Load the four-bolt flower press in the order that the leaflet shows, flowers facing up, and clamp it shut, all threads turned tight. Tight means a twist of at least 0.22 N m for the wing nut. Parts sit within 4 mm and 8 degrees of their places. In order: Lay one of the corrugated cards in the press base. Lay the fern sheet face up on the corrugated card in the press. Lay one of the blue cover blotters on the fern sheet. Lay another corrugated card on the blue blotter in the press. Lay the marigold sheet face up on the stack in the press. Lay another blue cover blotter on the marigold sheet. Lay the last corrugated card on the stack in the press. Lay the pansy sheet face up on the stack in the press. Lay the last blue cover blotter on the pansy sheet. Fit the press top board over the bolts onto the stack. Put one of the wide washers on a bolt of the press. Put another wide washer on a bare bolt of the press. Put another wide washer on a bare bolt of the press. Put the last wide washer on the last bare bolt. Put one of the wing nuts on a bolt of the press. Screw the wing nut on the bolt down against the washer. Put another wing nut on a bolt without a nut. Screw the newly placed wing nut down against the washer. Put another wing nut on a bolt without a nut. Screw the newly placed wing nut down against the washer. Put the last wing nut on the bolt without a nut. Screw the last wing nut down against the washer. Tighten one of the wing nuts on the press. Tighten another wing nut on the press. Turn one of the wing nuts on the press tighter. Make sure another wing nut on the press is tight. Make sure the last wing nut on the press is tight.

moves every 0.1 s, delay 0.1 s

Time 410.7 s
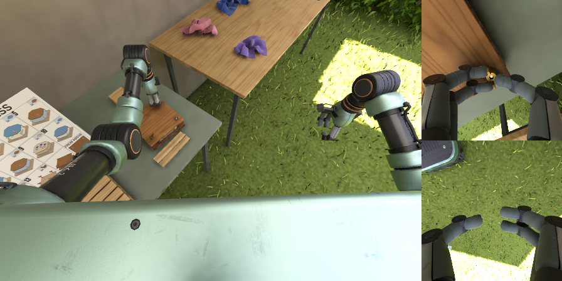C563 R607643332500600500521500598024t500478629i512519630m488520631e620600255 L438656378500600500478500598004t500512629i512488631m488495629e439601298

L497486498500477500500t500502500i500497500m500499499
L499488499500467500500t500503500i500495501m500498499
L500494499500454500500t500505500i500495500m500496500
L500498499500448500500t500506500i500494500m500489501
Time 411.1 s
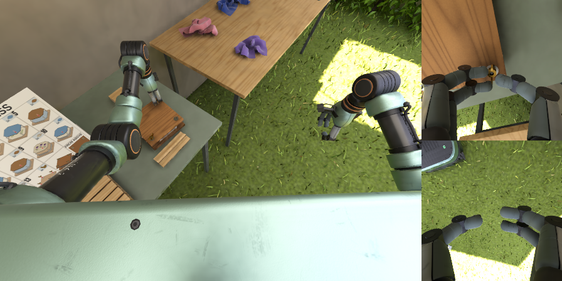C563 R607643332500600500521500598024t500478629i512519630m488520631e620600255 L437653378500600500443500583007t500514629i512486631m488494629e439601298

L499499500500447500500t500504500i500497500m500490501
L499499500500448499500m500492501
L499499499500447499500
L499499498500447500500
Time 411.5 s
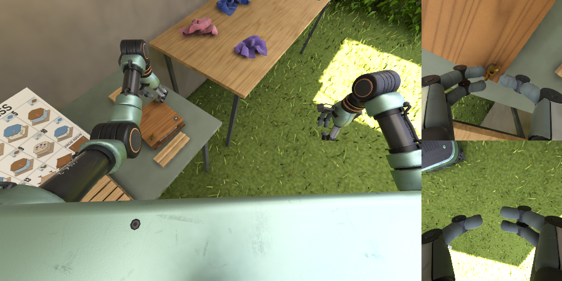C563 R607643332500600500521500598024t500478629i512519630m488520631e620600255 L437652378500600500404500528019t500519629i512482631m488485630e439600298

L499499498500446500500m500499500
L500500499500447500500
L499500499500447500500
L499499499500447500500
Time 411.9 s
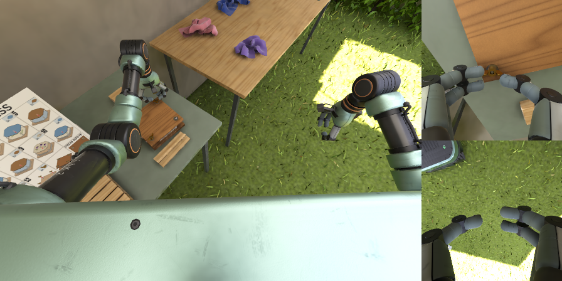C563 R607643332500600500521500598024t500478629i512519630m488520631e620600255 L437652378500600500418500443021t500520629i512482631m488482630e439601298

L499499498500446500500
L499499498500448500500
L500499499500447500500
L500499499500447500500
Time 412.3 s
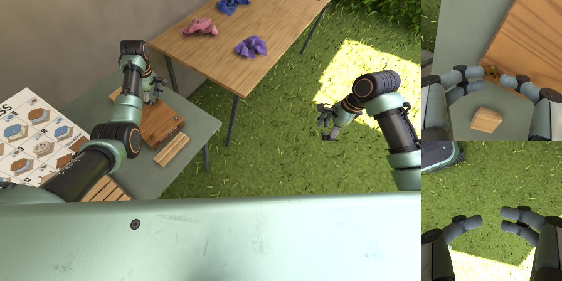C563 R607643332500600500521500598024t500478629i512519630m488520631e620600255 L437652378500600500483500402021t500520629i512482631m488482630e439601298

L499500499500450500500
L499507499501467500500
L499513499501484500500
L499511498500494500500
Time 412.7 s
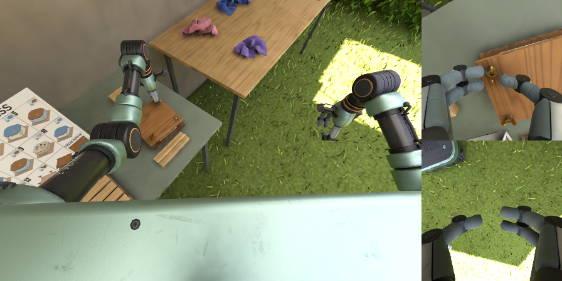C563 R607643332500600500521500598024t500478629i512519630m488520631e620600255 L437654378500600500548500412021t500520629i512482631m488482630e439601298

hold
hold
hold
hold
L500499499500501500500t500495500i500504500m500504500
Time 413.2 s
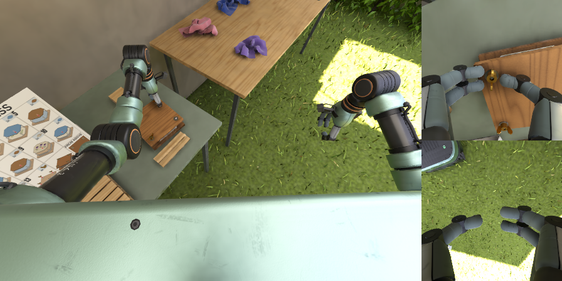C563 R607643332500600500521500598024t500478629i512519630m488520631e620600255 L437657378500600500553500415021t500520629i512482631m488482630e439601298

Li500505500m500505500
L499499499500501500500t500495500i500505500m500505500
L499499499500502499500t500497500i500505500m500505500
Lt500502500i500505500m500505500
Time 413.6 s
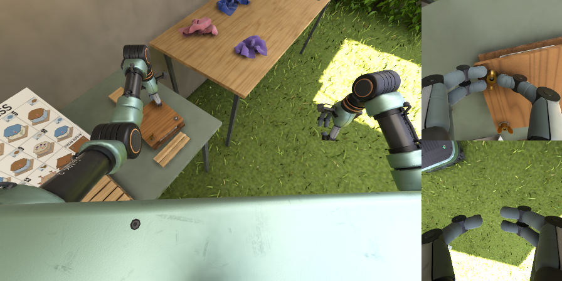C563 R607643332500600500521500598024t500478629i512519630m488520631e620600255 L437657378500600500552500415012t500515629i512486631m488486631e439601298

L499499499500501500500i500505500m500505500
L499499499500501500500i500505500m500505500
L499499499501505500500i500505500m500505500
L499499498501522500500t500499500i500501500m500501500
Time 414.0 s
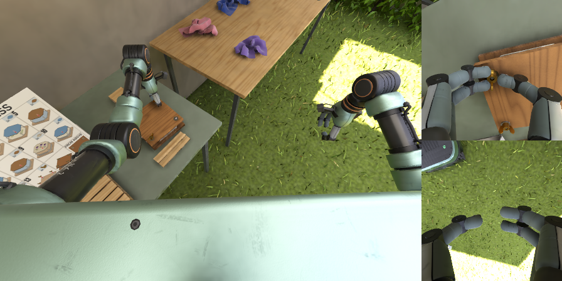C563 R607643332500600500521500598024t500478629i512519630m488520631e620600255 L437657378500600500550500413009t500517629i512491631m488491631e439601298

L500499498500540500500t500495498i500502498m500502498
L500500498499548500500t500492496i500505496m500504497
L500500498500550500500t500491495i500508495m500505496
L500499498501549500500
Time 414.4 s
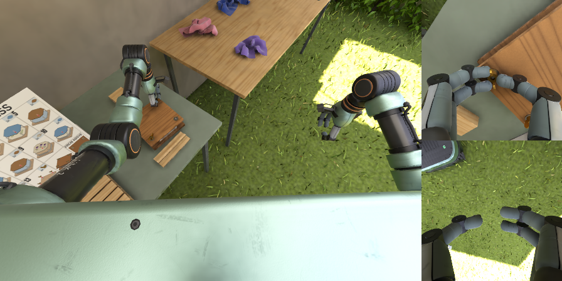C563 R607643332500600500521500598024t500478629i512519630m488520631e620600255 L437657378500600500512500401006t500515629i512491631m488493630e439601298

L500499498500550500500t500491496i500509495m500505498
L500499499500550500500
L500499499500546500500
L500499498500530500500
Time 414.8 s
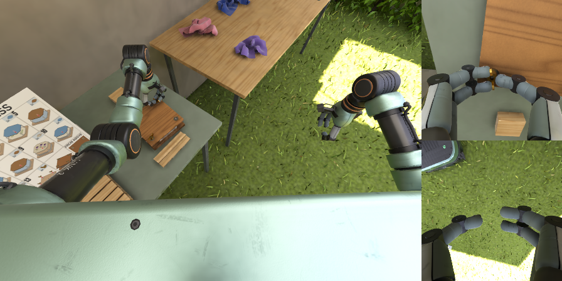C563 R607643332500600500521500598024t500478629i512519630m488520631e620600255 L437657378500600500435500424004t500514629i512491631m488494629e439601298

hold
L500500499500502500500
hold
hold
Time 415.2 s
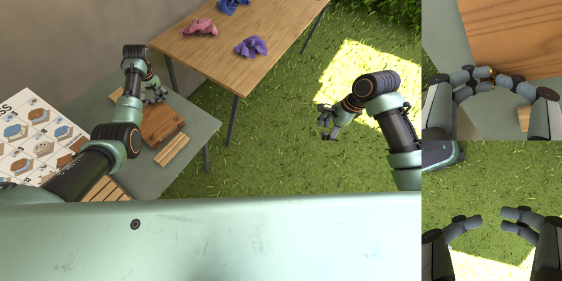C563 R607643332500600500521500598024t500478629i512519630m488520631e620600255 L437656378500600500417500444004t500514629i512491631m488494629e439601298

L499499498t500493496i500508496m500504498
L499498498t500497499i500503499m500502500
Lt500501500i500499500m500499500
L499495498t500502500i500498500m500498500
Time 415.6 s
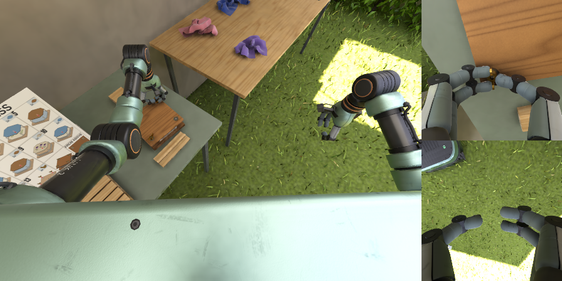C563 R607643332500600500521500598024t500478629i512519630m488520631e620600255 L437656378500600500417500444004t500514629i512491632m488495630e439601298

L499482498500497500500t500504500i500497500m500496500
L498472499500494500500t500505500i500496499m500495500
L499479499t500507500i500490499m500488500
L499491499t500504500i500492499m500489501
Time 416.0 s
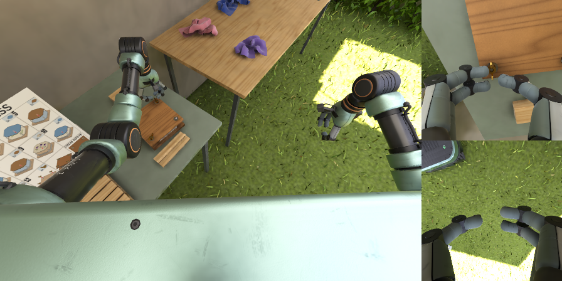C563 R607643332500600500521500598024t500478629i512519630m488520631e620600255 L437649378500600500420500440013t500518629i512487631m488490630e439600298

L499499499
hold
hold
hold
Rt500498503i500503503m500502502
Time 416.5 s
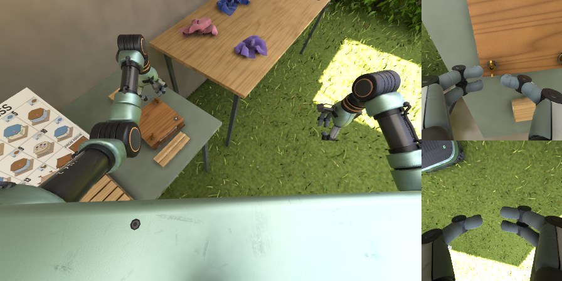C563 R607643332500600500521500598024t500478629i512519630m488520631e620600255 L437648378500600500420500440024t500522629i512480631m488481630e439600299

Rt500487512i500514511m500513511
Rt500470517i500533517m500533517
Rt500457514i500541514m500541514
Rt500462505i500536506m500536506
Rt500476499
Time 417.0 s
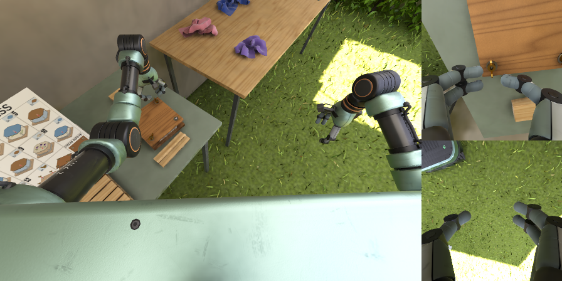C563 R607643332500600500521500598081t500450647i512549647m488549648e620600255 L437648378500600500420500440024t500522629i512480631m488480630e439600299

Rt500488498i500513498m500513498
hold
hold
R500506500500498509500t500509499i500492499m500492499 L499492498509499500500
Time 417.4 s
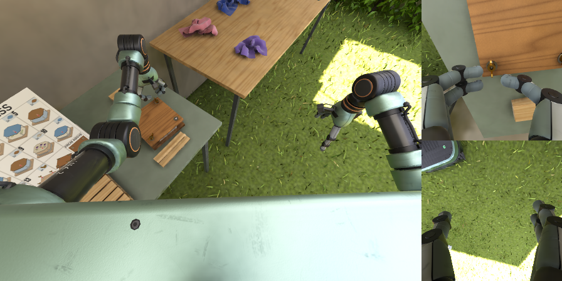C563 R607643332500600500521500598126t500426646i512571647m488571648e620600255 L437648378500600500420500440024t500522629i512480631m488480630e439600299

R501512501500496518500t500512500i500489500m500489500 L499484497518499500500
R502514500500496521500t500511499i500489499m500489499 L500481495521500500500
R503513502502496522500t500509499i500489499m500490499 L500480496523500500500
R510509509507500525500t500507500i500489500m500489500 L500478497527500501500
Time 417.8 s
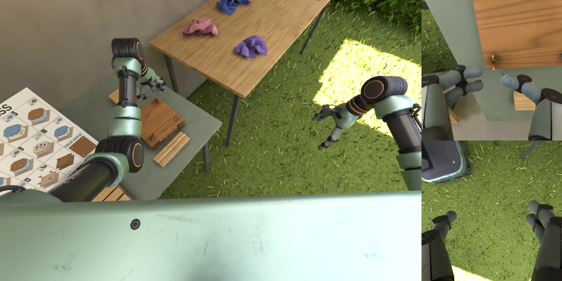C563 R607648333479598499516505599109t500436646i512562647m488563647e623597254 L437643377500598521420512441024t500522629i512480631m488480630e439610289

R517503515512505527500t500506500i500488500m500488500 L499475497530500501500
R530496519517511526500t500506500i500487500m500488500 L499480496523500500500
R543490523522516522500t500507500i500488500m500488500 L499490497511500500500
R551486523522519515500t500508500i500488500m500488500
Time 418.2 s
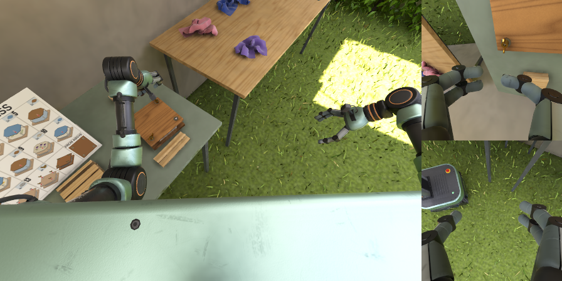C563 R614650340444581516522495597087t500444646i512548646m488549647e626592253 L437633377499583556420533449024t500522629i512480631m488480630e440621273

R554485519520520509500t500508500i500488500m500488500
R555484514518520505500t500509500i500488500m500488500
R555483510516519502500t500509500i500488500m500488500
R538487505511513501500t500509500i500488500m500488500
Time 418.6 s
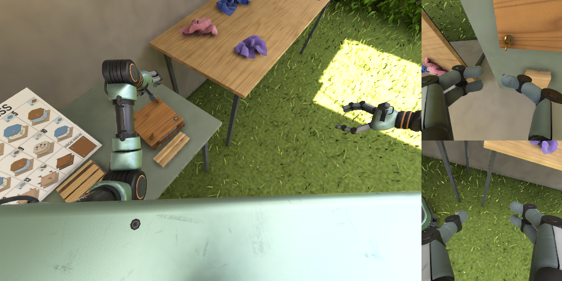C563 R638643349443561555551473582064t500454646i512534647m488535647e629587252 L437633377498582558420534450024t500522629i512480631m488480630e440621272

R515494501t500511500i500488500m500488500
R501498500501502500500t500512500i500495500m500495500
Rt500512500i500495500m500495500
Rt500512500m500497500
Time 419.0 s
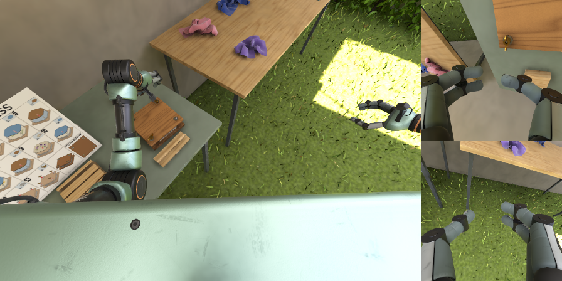C563 R649640352450554567560466572039t500466646i512522647m488522647e630585253 L437633377498582558420534450024t500522629i512480631m488480630e440621273

Rt500504499i500496499m500496499
Rt500501500i500499500m500499500
Rt500504499i500498499m500498499
R497498498t500513496i500492497m500492497
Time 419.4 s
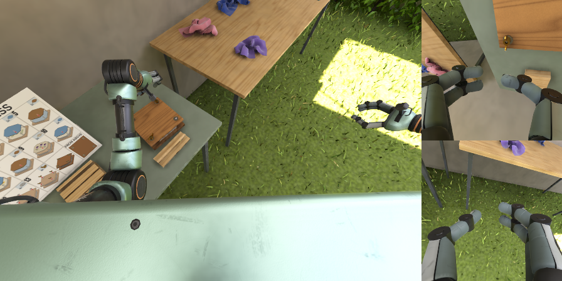C563 R649640351450554567561467572027t500475645i512519646m488519646e630585252 L437633377498582558420534450024t500522629i512480631m488480630e440621273

R496497498t500502500i500500501m500500501
Rt500502500i500498500m500498500
Rt500497502i500504502m500504502
hold
hold
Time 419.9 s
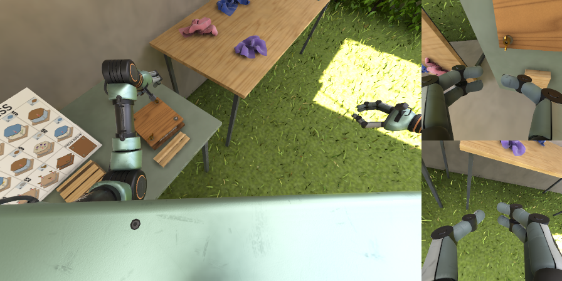C563 R648640351450554567561467572020t500480645i512517646m488517646e631585251 L437633377498582558420534450024t500522629i512480631m488480630e440621273

Rm500501500 B500500502
Ri500501500 B501499507
B501498513
B502496519
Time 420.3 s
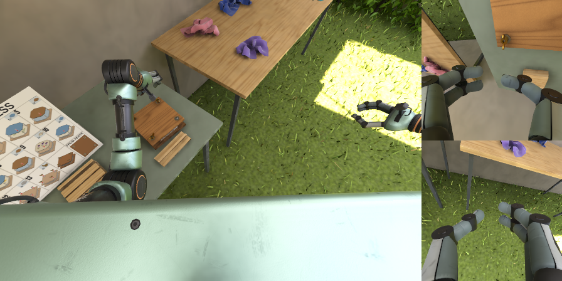C563 R648640351450554567561467572022t500480645i512519647m488519647e631585251 L437633378498582558420534450024t500522629i512480631m488480630e440621273

B503495524
B503495530
B503494534
B504493540
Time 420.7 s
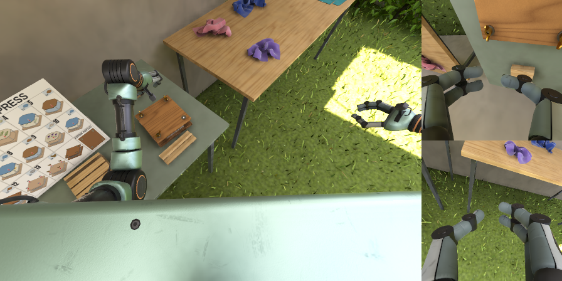C563 R648640351450554567561467572022t500480645i512519647m488519647e630585249 L437633377498582558420534450024t500522629i512480631m488480630e440621273

B505492545
B505492549
B506491554
B506490559
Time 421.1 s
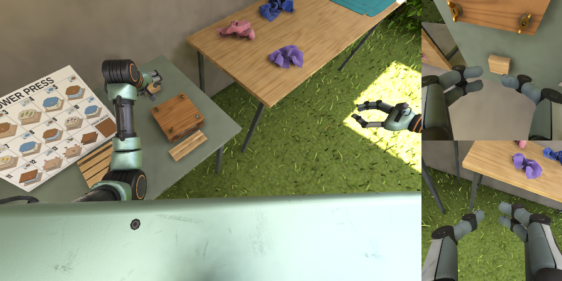C563 R648640351450554567561467572022t500480645i512519647m488519647e630585248 L437633378498582558420534450024t500522629i512480631m488480630e441621274

B507489562
B507488567
B507488568
B508488574
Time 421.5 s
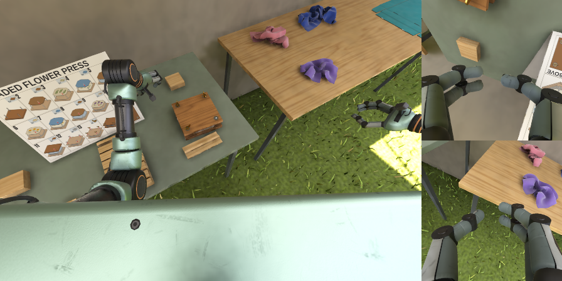C563 R648640351450554567561467572022t500480645i512519647m488519647e631585247 L437633377499582558420534450024t500522629i512480631m488480630e441621274

B509487575
B509487577
B509486582
B509486582
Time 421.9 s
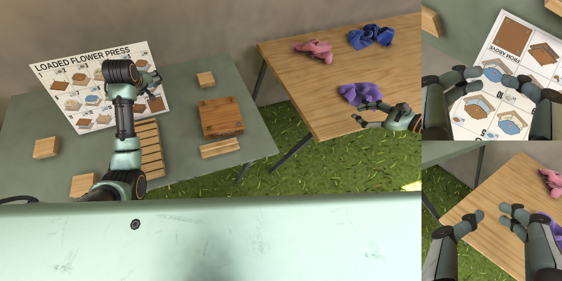C563 R648640351450554567561467572022t500480645i512519647m488519647e631585247 L437633377499582558420534450024t500522629i512480631m488480630e441621274

B509486584
B509486583
B509486586
B510485587
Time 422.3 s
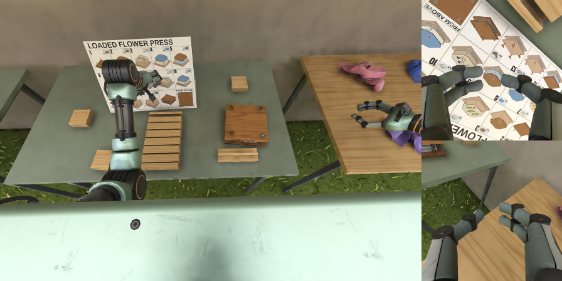C563 R648640351450554567561467572022t500480645i512519647m488519647e630585247 L437633377499582558420534450024t500522629i512480631m488480630e441621274

B510485586
B509485585
B509486586
B509486583
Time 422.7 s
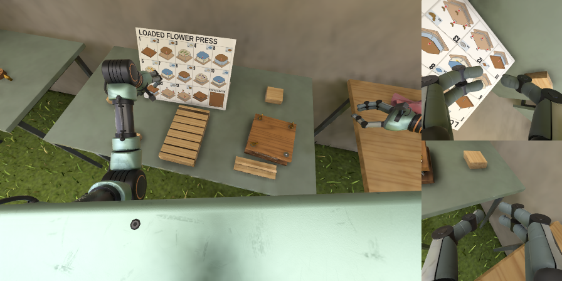C563 R648640351450554567561467572022t500480645i512519647m488519647e630585246 L437633377499582558420534450024t500522629i512480631m488480630e441621274

B509486581
B509486579
B509487578
B508488575
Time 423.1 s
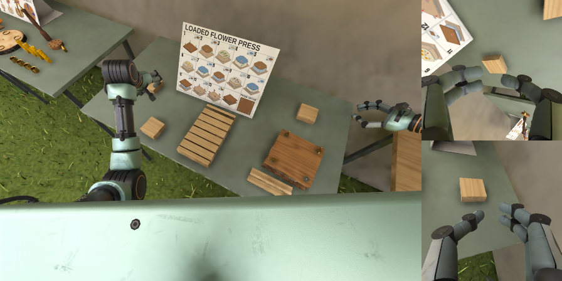C563 R648640351450554567561467572022t500480645i512519647m488519647e631585247 L437633377499582558420534450024t500522629i512480631m488480630e441621274

B508488571
B507488568
B507489566
B507490561
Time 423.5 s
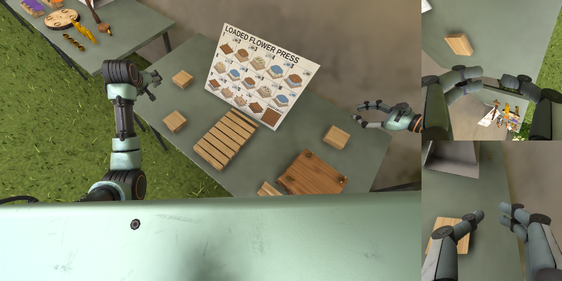C563 R648640351450554567561467572022t500480645i512519647m488519647e631585248 L437633377499582558420534450024t500522629i512480631m488480630e441621274

B507490559
B506490555
B505491550
B504492544
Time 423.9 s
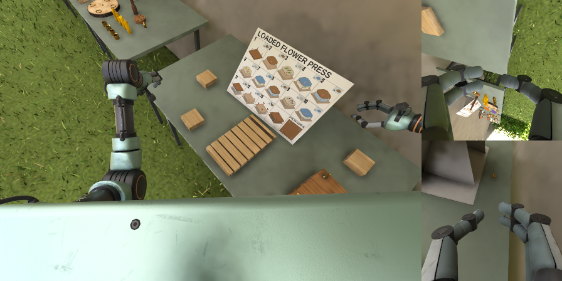C563 R648640351450554567561467572022t500480645i512519647m488519647e631585251 L437633377499582558420534450024t500522629i512480631m488480630e440621272

B504493539
B503494534
B503495528
B502496524
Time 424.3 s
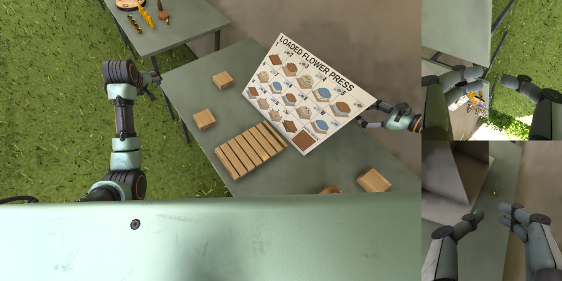C563 R648640351450554567561467572022t500480645i512519647m488519647e631585250 L437633377499582558420534450024t500522629i512480631m488480630e440621273

B502497518
B501498512
B501499507
hold
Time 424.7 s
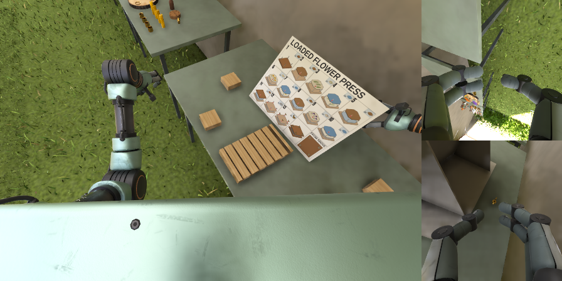C563 R648640351450554567561467572022t500480645i512519647m488519647e631585251 L437633377499582558420534450024t500522629i512480631m488480630e440621273

hold
hold
R499500499 L499501499
R499506499e499509501 L499507499e500507501
R499514499e500517501 L499516499e500516501
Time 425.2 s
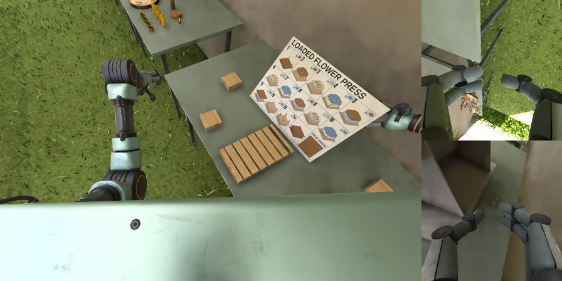C563 R648640351450554567561467572022t500480645i512519647m488519647e630585252 L437633378498582558420534450024t500522629i512480631m488480630e440621273

R499522499e499523502 L499522499e500521500
R499525499e497526504 L499525499e500522499
R499521499e498523502 L499522499e500521500
R498518498e500521501 L499519499e500520501
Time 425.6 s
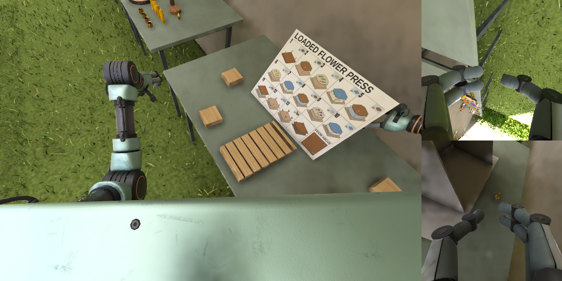C563 R648642351450554567561467572022t500480645i512519647m488519647e630586252 L437635377498582558420534450024t500522629i512480631m488480630e440621272

R499517498e500520500 L499517499e500520502
R499512499e502516498 L499512499e500518503
hold
L499500499
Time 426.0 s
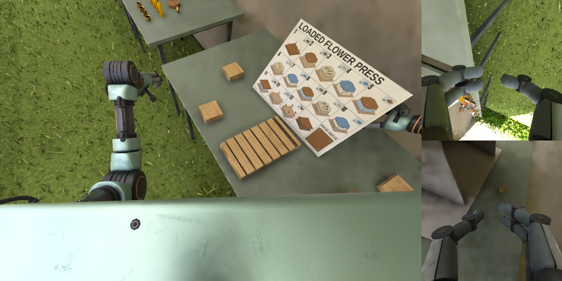C563 R648641351450554567561467572022t500480645i512519647m488519647e630586252 L437634377499582558420534450024t500522629i512480631m488480630e440622273

hold
hold
hold
R493501512499501499500
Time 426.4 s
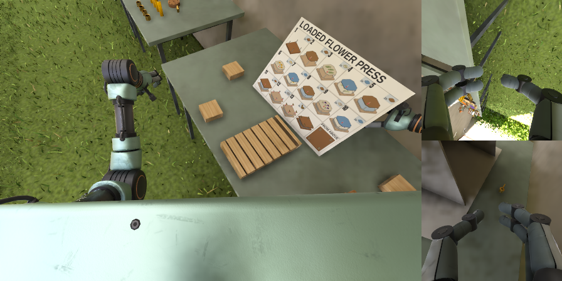C563 R648640351450554567561467572022t500480645i512519647m488519647e631585252 L437633377498582558420534450024t500522629i512480631m488480630e440621273

R486504525499502499500
R483505531499503499500
R484505531499503499500
R485504528499502499500
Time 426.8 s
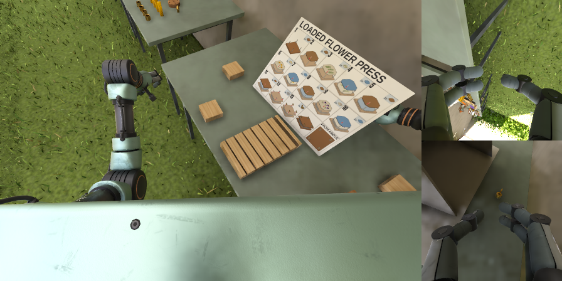C563 R644641359451555568562467571022t500480645i512519647m488519647e627590258 L437633378498582558420534450024t500522629i512480631m488480630e440621273

R485504525499502499500
R487504521
R488503518
R489503516
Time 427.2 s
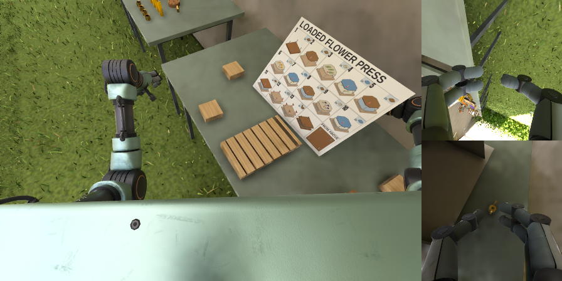C563 R638644372454557568564467570022t500480645i512519647m488519647e621594267 L437633377498582558420534450024t500522629i512480631m488480630e440621273

R490503514
R494501508
hold
R499498498
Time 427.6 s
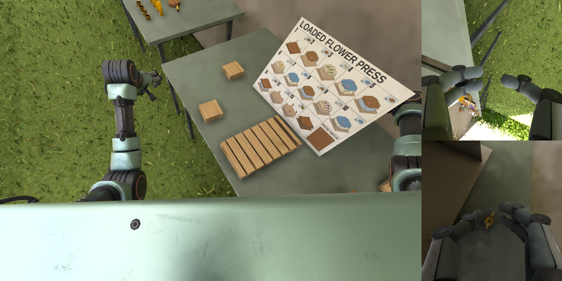C563 R634646378454557568564467570022t500480645i512519647m488519647e617595274 L437633377498582558420534450024t500522629i512480631m488480630e440621272

hold
hold
hold
hold
hold
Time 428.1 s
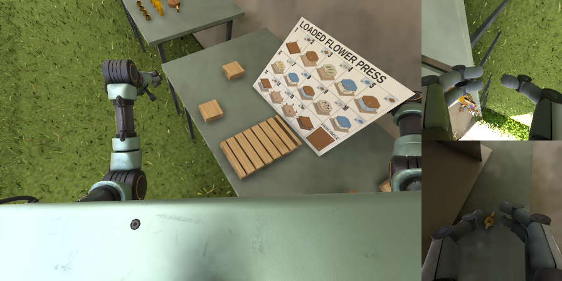C563 R634646378454557568564467570022t500480645i512519647m488519647e617595274 L437633377498582558420534450024t500522629i512480631m488480630e440621272

R500498500
hold
hold
hold
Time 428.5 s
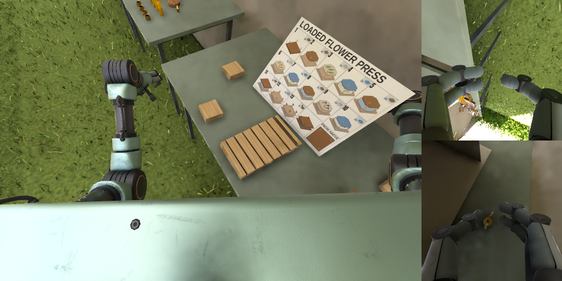C563 R634646378454557568564467570022t500480645i512519647m488519647e616595274 L437633377498582558420534450024t500522629i512480631m488480630e440621273

R499504498
R498510498
R498510499
R499506499
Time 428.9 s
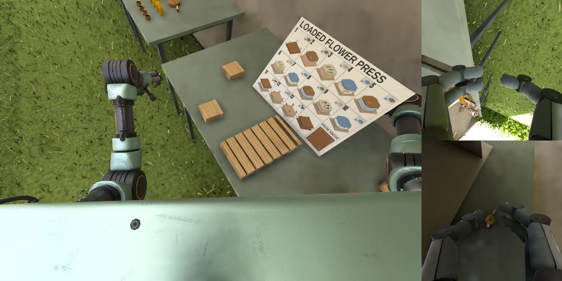C563 R634649378454557568564467570022t500480645i512519647m488519647e616595275 L437633377498582558420534450024t500522629i512480631m488480630e440621273

R499503499
hold
hold
hold
Rt500503501m500497501
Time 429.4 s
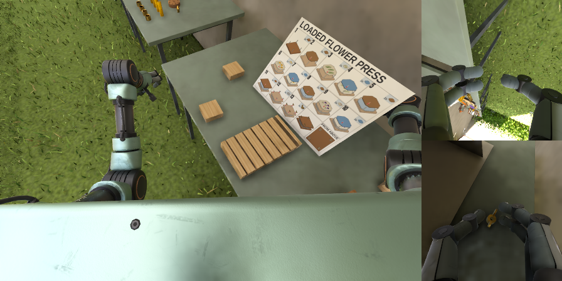C563 R634650379454557568564467570021t500481645i512519647m488519647e615595277 L437633378499582558420534450024t500522629i512480631m488480630e441621273

hold
Rt500503501m500496500
Rm500495500
Rt500501501m500495499
Rt500501501m500495499
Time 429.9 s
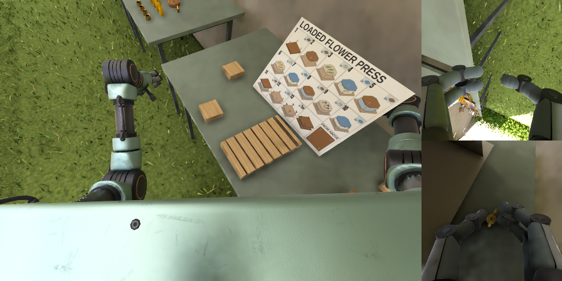C563 R634650379454557568564467570015t500485645i512519647m488515647e615595277 L437633378499582558420534450024t500522629i512480631m488480630e441621273

Rt500502501m500494499
Rm500494499
Rm500494498
Rm500493497
